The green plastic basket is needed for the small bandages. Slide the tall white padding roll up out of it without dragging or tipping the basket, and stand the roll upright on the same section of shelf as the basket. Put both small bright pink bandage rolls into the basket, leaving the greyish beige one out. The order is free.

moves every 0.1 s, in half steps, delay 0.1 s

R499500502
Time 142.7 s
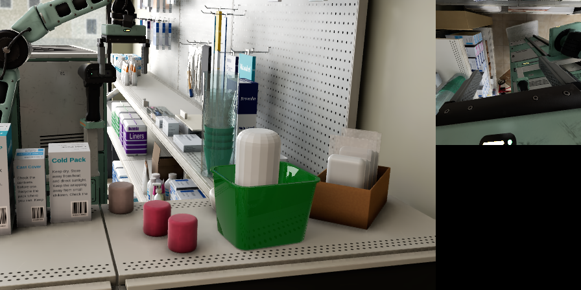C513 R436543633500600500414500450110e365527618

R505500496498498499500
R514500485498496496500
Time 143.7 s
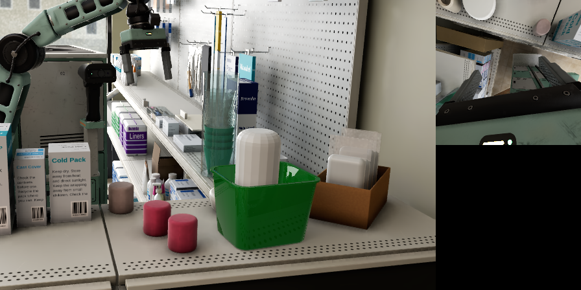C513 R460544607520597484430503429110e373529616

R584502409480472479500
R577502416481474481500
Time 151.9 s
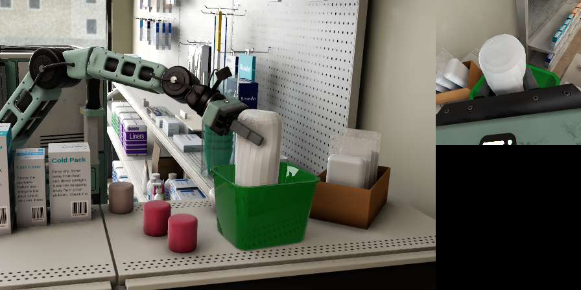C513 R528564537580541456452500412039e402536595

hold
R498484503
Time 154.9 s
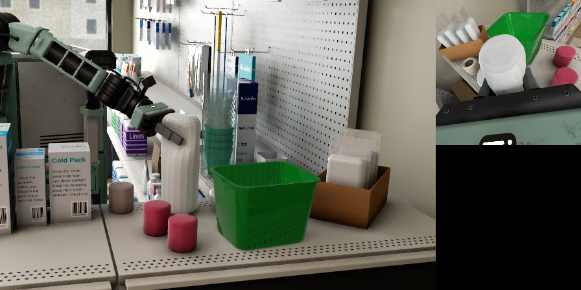C513 R484574575581540457453500412039e359517613

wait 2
R499498502500500500540
R499498502500500500540
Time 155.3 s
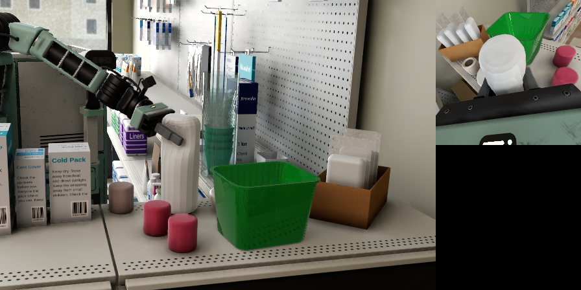C513 R484574575581540457453500412039e359517613

R499500502500500500540
R499500502500500500540
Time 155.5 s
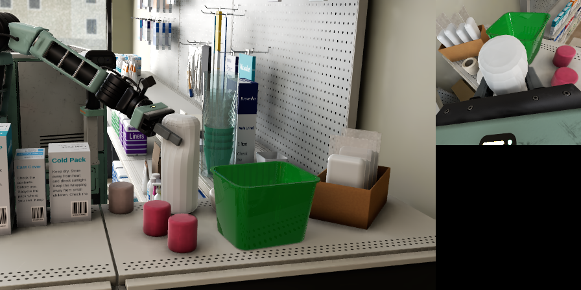C513 R484574575581540457453500412063e359517613

R501500503499500502532
hold
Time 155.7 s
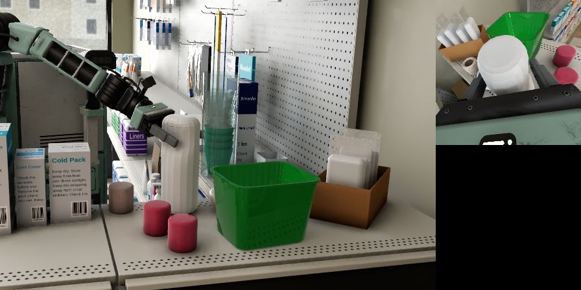C513 R484575575581540457453500412079e359517613

R501498503
hold
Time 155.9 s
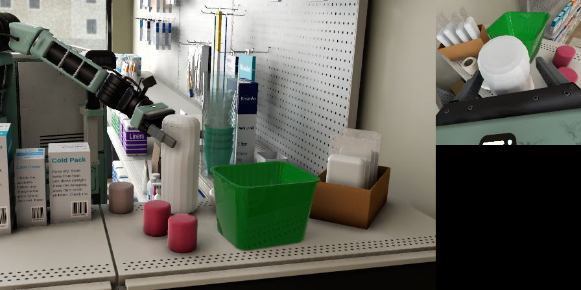C513 R484575575581541457453500412110e359517613

hold
hold
R490494505
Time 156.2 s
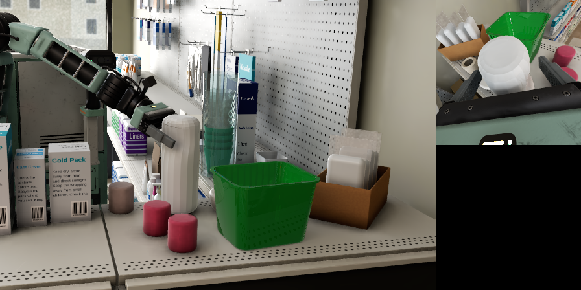C513 R484574575581541457453500412110e359517613

R476486513501500498500
R451472526
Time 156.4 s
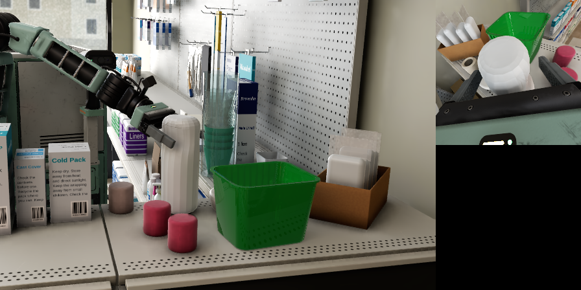C513 R484574575581541457453500412110e359517613

R433460536500500500497
R420462538503502507500
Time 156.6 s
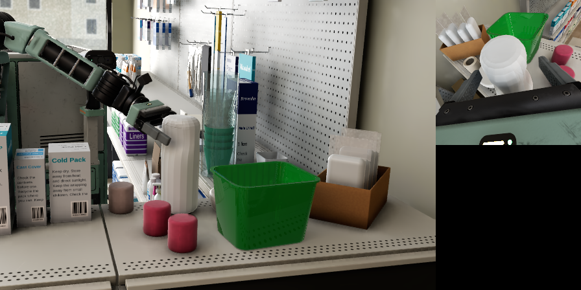C513 R480572576581541457453500412110e354516613

R420474531508502514491
R424492517516504524500
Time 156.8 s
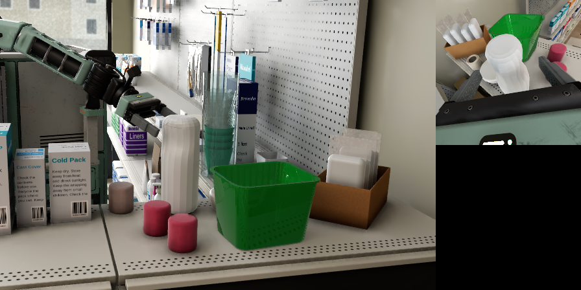C513 R473568580580541457453500412110e345516614

R431506502519504530489e451502480
R437520473522504537500e471502471
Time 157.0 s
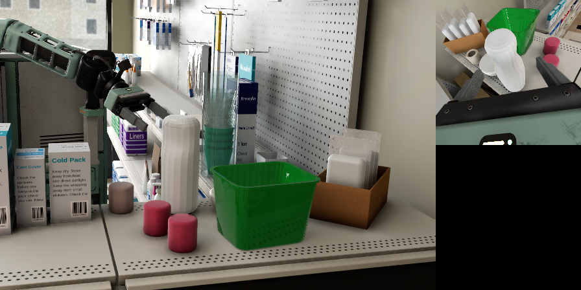C513 R465567582577548458452501412101e338516615

R441526443522504537500e487502468
R448530412521504534500
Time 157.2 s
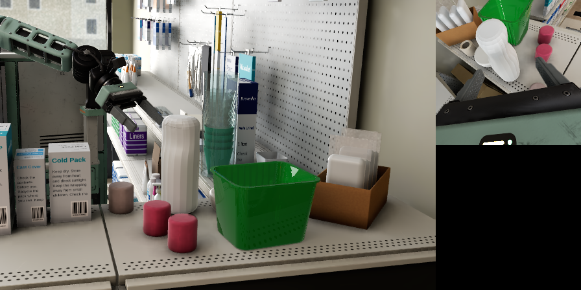C513 R459568580570559461451501413099e335516612

R458530397519504530495
R481538390517504529500
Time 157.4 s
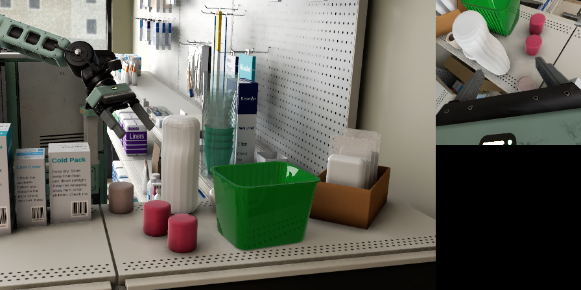C513 R454571572562569464449502414099e334517609

R505546395517504529490
R539556409515504528500
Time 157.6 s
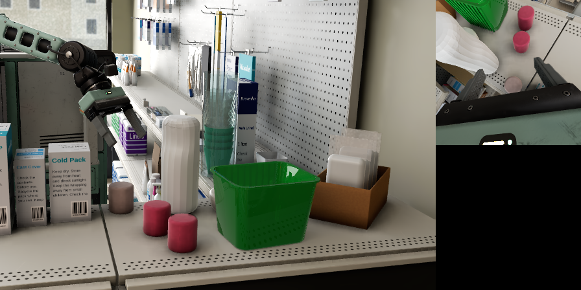C513 R451574562555577468448502415094e339516608

R562560425514504527493
R573560439513504524500
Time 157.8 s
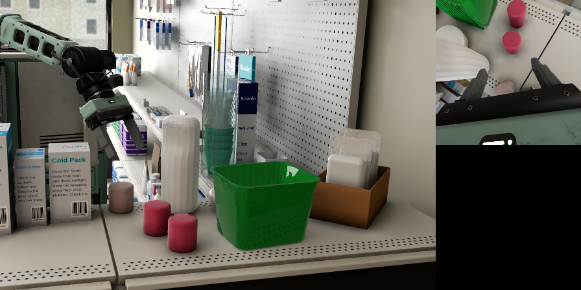C513 R453579552547584472446502416084e352516610

R569554449512504522497
R554542462509502515500
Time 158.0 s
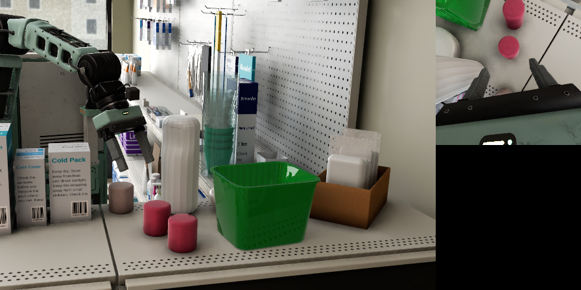C513 R460585546539589475445500416077e370519611

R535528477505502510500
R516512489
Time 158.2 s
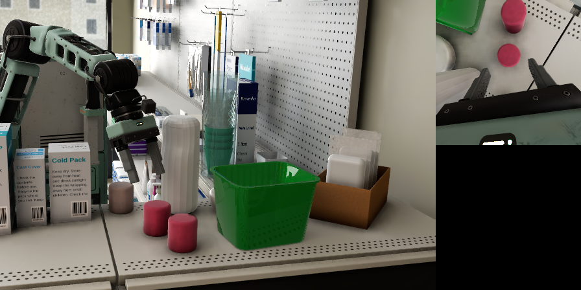C513 R465589542534591478445500417074e382523609

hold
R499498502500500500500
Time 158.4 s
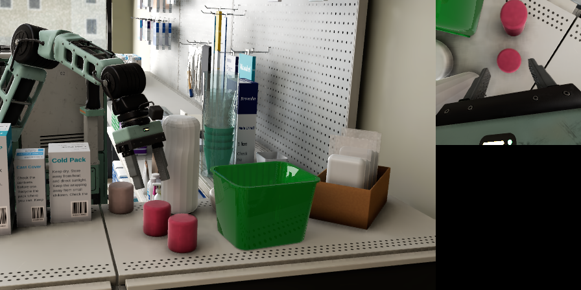C513 R468592540531593479444500417074e386525608

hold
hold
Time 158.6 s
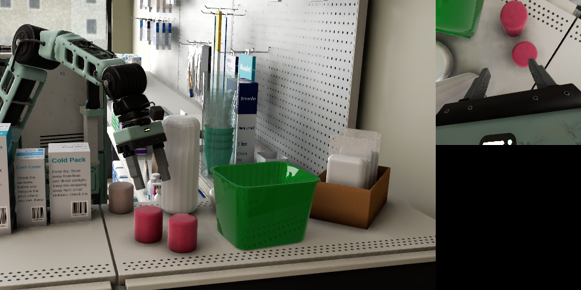C513 R469592540531593479444500417074e387525608

R495500492
R490502478
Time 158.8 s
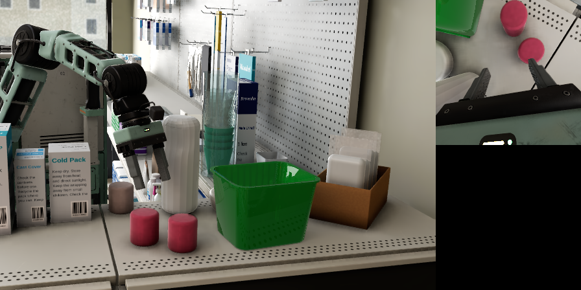C513 R468592540531593479444500417074e387525608

R481506455
R474508439
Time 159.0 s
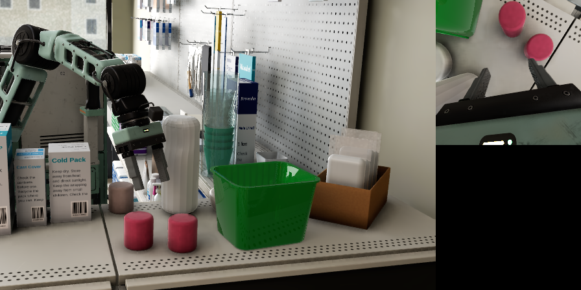C513 R468592538531593479444500417074e387525607

R473506444
R482504461
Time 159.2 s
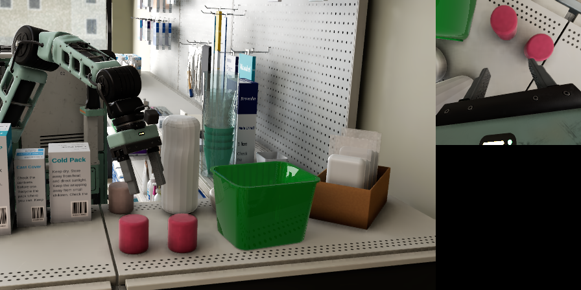C513 R466593532531593479444500417074e388526605

R492502483
R497500493
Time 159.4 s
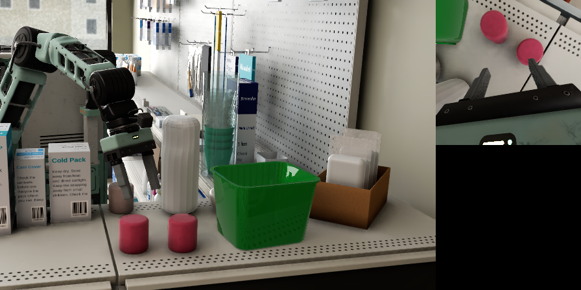C513 R464594528531593479444500417074e388526602

hold
hold
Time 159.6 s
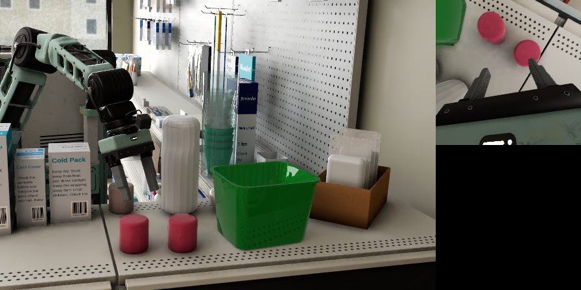C513 R463594527531593479444500417074e388527602

R500498504
hold
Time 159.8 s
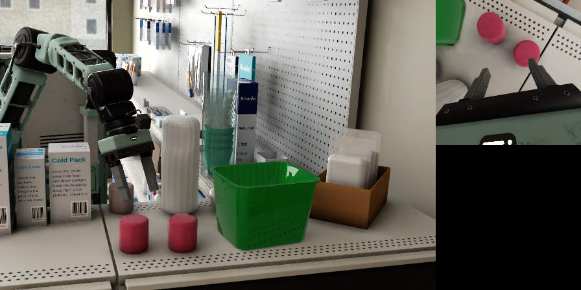C513 R463594527531593479444500417074e388527602

hold
R500498504
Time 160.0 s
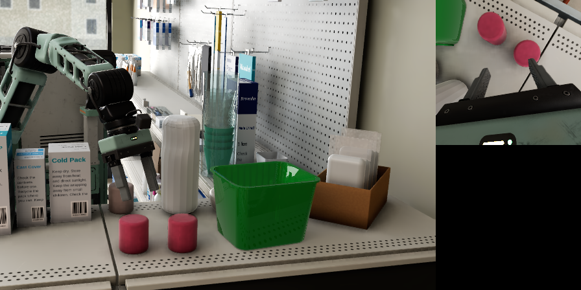C513 R463594527531593479444500417074e388527602

hold
hold
hold
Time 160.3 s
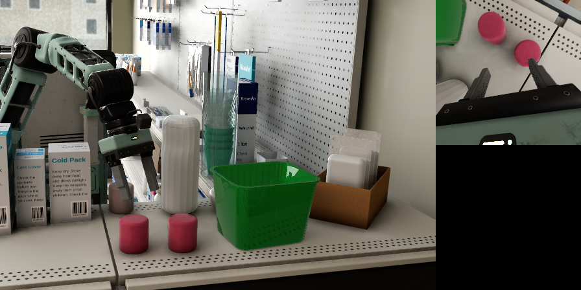C513 R463594527531593479444500417074e388527602

R494500494
R492502483
R487506464
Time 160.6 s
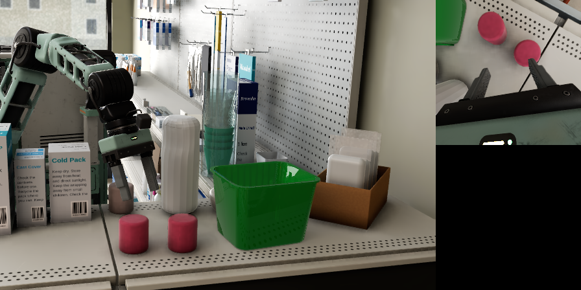C513 R463594527531593479444500417074e388527602

R485512451
R485524451
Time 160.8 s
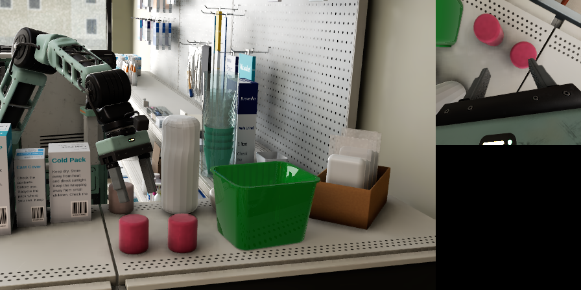C513 R462594524531593479444500417074e389527600

R492534463
R501542479e523514486
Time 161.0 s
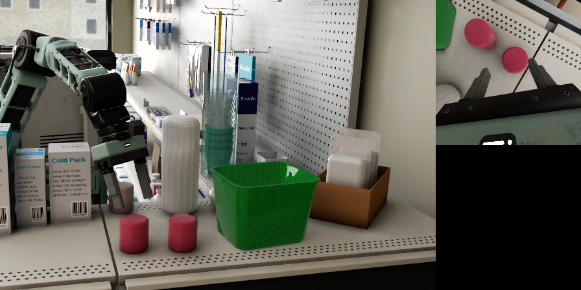C513 R461596518531593479444500417074e390529597

R506546490e523514493
R507540497
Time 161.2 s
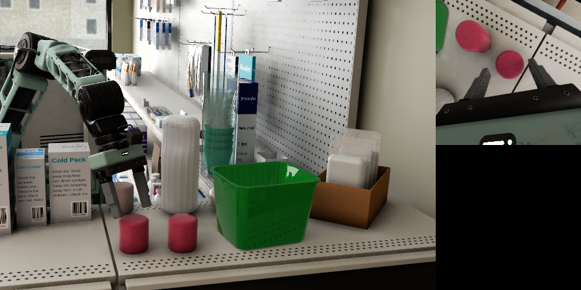C513 R461601516531593479444500417074e392530595

R504528500
R502514501
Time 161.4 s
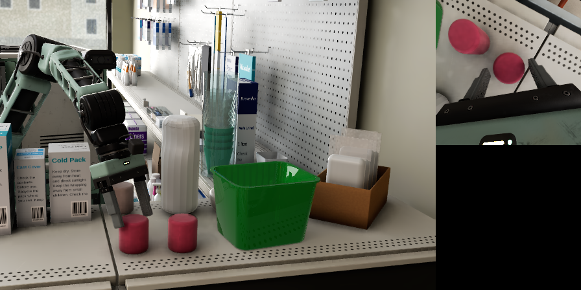C513 R462605515531593479444500417074e394531595

hold
hold
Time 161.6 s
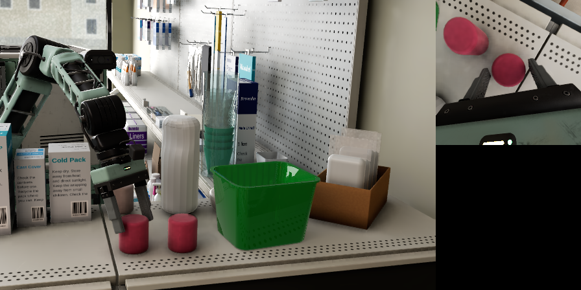C513 R462607515531593479444500417074e395532594

R501498503500500500472
hold
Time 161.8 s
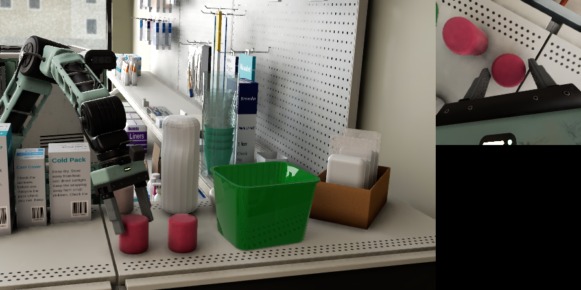C513 R462607515531593479444500417074e395532594

hold
R498498503
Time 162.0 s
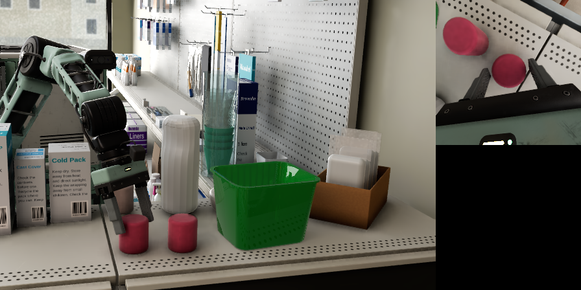C513 R462607515531593479444500417060e395532594

hold
hold
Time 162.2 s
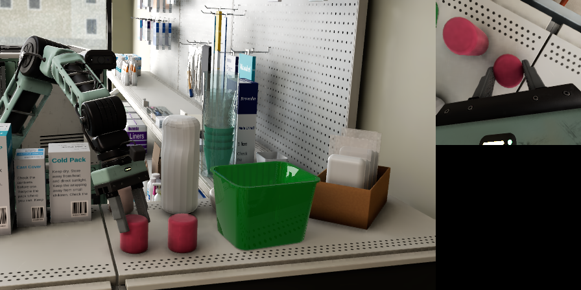C513 R462607515531593479444500417050e395532594

hold
hold
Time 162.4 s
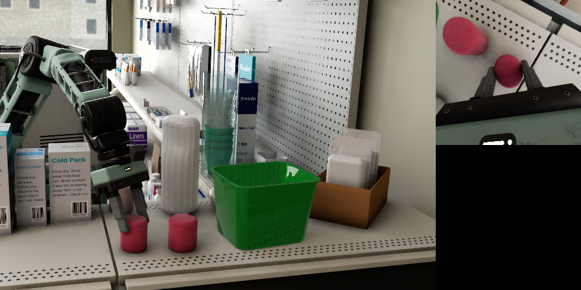C513 R462607515531593479444500417047e395532594

hold
hold
R499496502
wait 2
R499498502
